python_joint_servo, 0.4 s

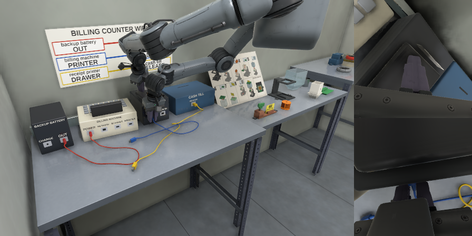R joints 32 -4 -47 62 -35 -84 118, 516 19 46, 23 -18 -96, -63 -78 0, 16. L joints 66 3 -77 50 -58 -14 -60, 616 -70 156, 20 -40 -90, -10 -92 39, 0. Torso joints 588. Base. Camera 43 886 560, 32 -82 -46, -93 -36 -1
right.servo_j([0.555, -0.068, -0.815, 1.082, -0.613, -1.467, 2.057])
right.gripper.move(0.016)
left.servo_j([1.161, 0.061, -1.337, 0.879, -1.008, -0.237, -1.041])
left.gripper.move(0.000)
torso.move(0.588)
base.move(0.000, 0.000, 0.000)

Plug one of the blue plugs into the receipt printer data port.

right.servo_j([0.583, -0.054, -0.828, 1.073, -0.596, -1.474, 2.058])
right.gripper.move(0.000)
left.servo_j([1.139, 0.055, -1.355, 0.862, -1.002, -0.242, -1.048])
torso.move(0.587)
